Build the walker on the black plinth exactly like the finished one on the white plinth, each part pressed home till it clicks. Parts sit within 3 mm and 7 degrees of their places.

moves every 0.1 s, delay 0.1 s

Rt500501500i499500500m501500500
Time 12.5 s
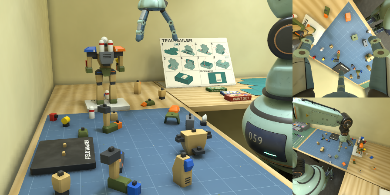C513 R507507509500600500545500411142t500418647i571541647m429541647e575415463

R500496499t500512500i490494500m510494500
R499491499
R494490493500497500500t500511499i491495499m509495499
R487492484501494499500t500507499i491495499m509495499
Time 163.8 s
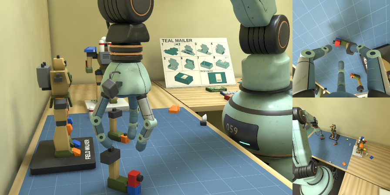C513 R489549383499600499434501575054t500465647i530518647m470517647e541440435

R485495507498520500500
R491502504499512500500
R495505502500506500500
hold
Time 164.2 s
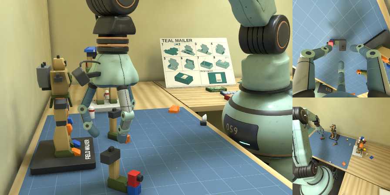C513 R484549385499600497451502587054t500465647i530517647m470517647e540440437

hold
hold
R500506500t500503499i497498499m502499499
R499512499500500501500i496498499m503498499
R498517499
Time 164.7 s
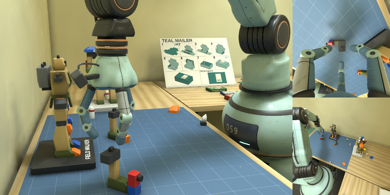C513 R484551385498600497451502587050t500467646i528516646m471517646e539441436

R499519500t500502500m502499500
R499517500t500500501i501501501m499500501
R500513500m499501501
R500507500t500499500
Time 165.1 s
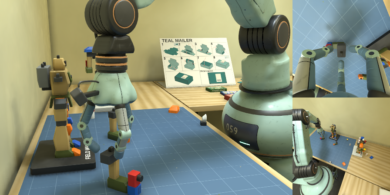C513 R483558385498600497451502587048t500468647i528516646m472516646e537445434

Ri501500500
hold
R500500500
Rt500505500i495497500m505497500
hold
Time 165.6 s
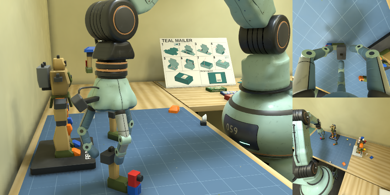C513 R483559385498600497451502587046t500470646i527515647m473515647e537445434

hold
Rt500505500i495497500m505497500
Rt500505500i495497500m505497500
Rt500505500i495497500m505497500
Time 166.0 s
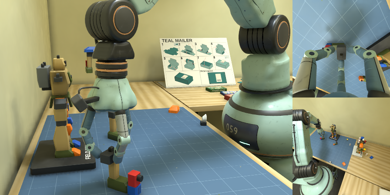C513 R483559385498600497451502587032t500476646i521512647m479512647e537445434

Rt500505500i495497500m505497500
Rt500505500i495497500m505497500
Rt500502500i499500500m501499500
Rt500503498i494497497m505497497
Rt500506497i490494495m509495495
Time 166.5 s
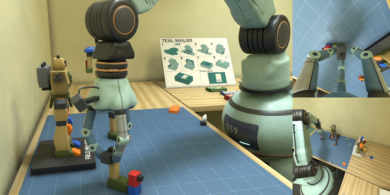C513 R484559385498600497451502587027t500478647i519511647m482511647e537445434

Rt500509496i486492493m513492493
R500499500t500509496
R500493500t500510496m512494494
R501485501500499500500
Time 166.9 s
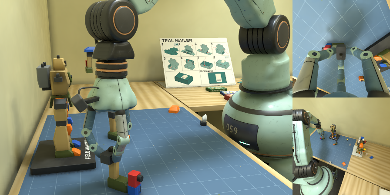C513 R483558385498600497451502587024t500479646i517510646m483509646e537445434

R505473507i488492493
R510464514500498500500m512493494
R516459524500497500500i487492493
R522459534500496500500
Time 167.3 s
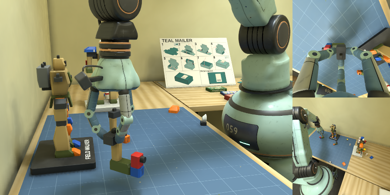C513 R487546389498600497449502586024t500479646i517510646m483509646e544434442

R525462541501494499500
R525467546501492499500
R523470549501491499500
R520472553501490499500
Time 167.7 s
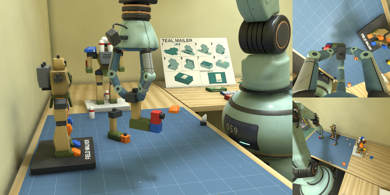C513 R499528410498600496439502580024t500479646i517510646m483509646e559420457

R514475555501488499500
R506477555501486499500i488491493m513494494
R492480551501485500500
R477485543501484500500
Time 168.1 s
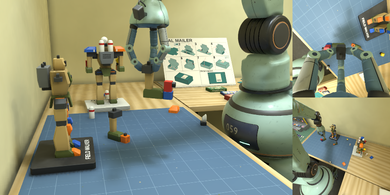C513 R501518433498600496425501566024t500479646i517509646m483509646e571413469

R460489531501483499500
R447494519501483499500
R441498507501485500500
R439500498501488501500
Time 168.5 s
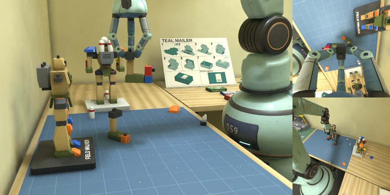C513 R481514443501600496411502545024t500479646i517509646m484510646e557418467

R439502491500490501500
R441504487500491500500
R447505485500493501500
R456505486500495501500t500511495m511493494
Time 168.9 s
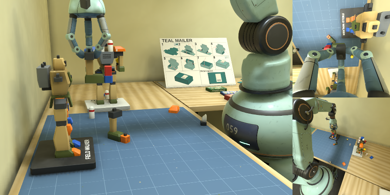C513 R455516438501600497406503533024t500479646i517509646m484510646e536432462

R470505489500496501500
R483505493
R493503497
R498501499
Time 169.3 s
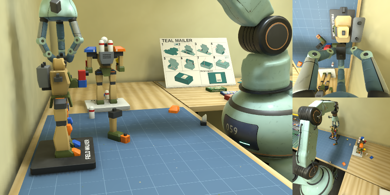C513 R446517435501600497404502529024t500479646i517509646m483509646e528440460

hold
hold
R499501500499500499500
R499503501498501498500
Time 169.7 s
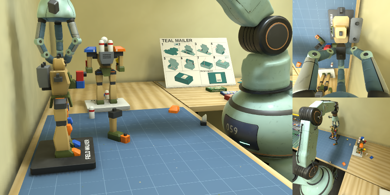C513 R446518435502600496404503529024t500479646i517509646m483509646e527440460

R499504502
R500505501
R500506500
R500506500
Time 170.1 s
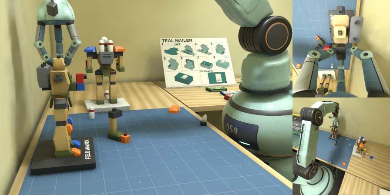C513 R446520435502600495405504530024t500479646i517509646m483509646e526441460

R500504500
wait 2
Rt500508496i491493495m508495496
Rt500503499i497498499m503498499
R500499500t500499500i501501500m499501500
Rt500497500i503502500m497502500
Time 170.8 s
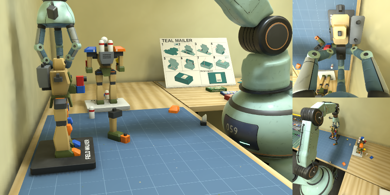C513 R446521435502600495405504530025t500479646i518510646m483510646e526441460

hold
hold
hold
hold
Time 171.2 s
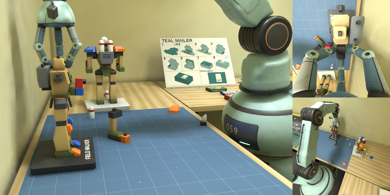C513 R446521435502600495405504530031t500476646i521512646m480511646e526441460

R500499500
hold
R500498500
R500493500
R500488500
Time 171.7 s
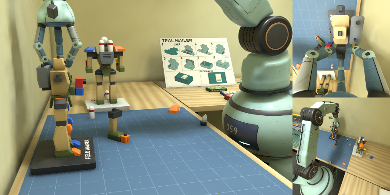C513 R446520435503600495405504530031t500476646i521512646m480511646e527441460

R500486500i501500500m499500500
R500487500i501501500m499501500
R500491500t500499500m498501500
hold
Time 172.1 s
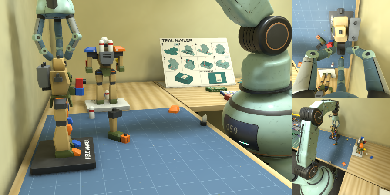C513 R445514435502600495405504530032t500476646i521512646m479512646e527440460

hold
hold
R500500499499495500500t500504500i496498500m503498500
R500500498499490501500
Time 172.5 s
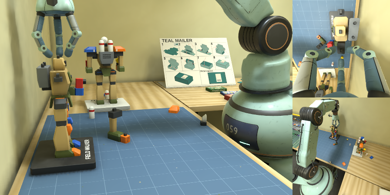C513 R446514435503600494403504525031t500477646i520512646m479512646e527440460

R500500497498484503500i496498500
R500500496498479504500t500504500i496498500m503498500
R501500495498476504500i496498500m503498500
R501500495497474504500t500504500i496498500m503498500
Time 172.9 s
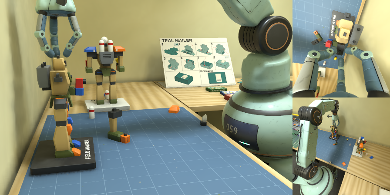C513 R446514433500600492400499498023t500481646i516510646m482510646e529439460

R500500495497474504500t500504500i496497500m504498500
R501500495498476505500i496497500
R501503496499479504500t500504500i496497500m504498500
R501505497499483503500t500504501i496498500m504498501
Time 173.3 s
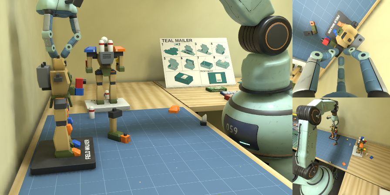C513 R446514431497599488408493462014t500485646i512507647m486508646e530437461

R500507498499491502500i496498500
R500506499499497501500t500504500i495498500m504498500
Rt500505500i495497500m505497500
R500501500500500500500t500505500i495497500m505497500
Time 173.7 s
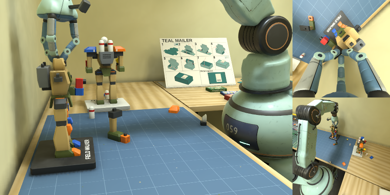C513 R446517430496599487412490454002t500491647i506504647m491505647e531437461

Rt500505500m505497500
Rt500502499i497498499m503499499
Rt500505497i493496496m507497496
R500503500t500505497m507496496
R500506499
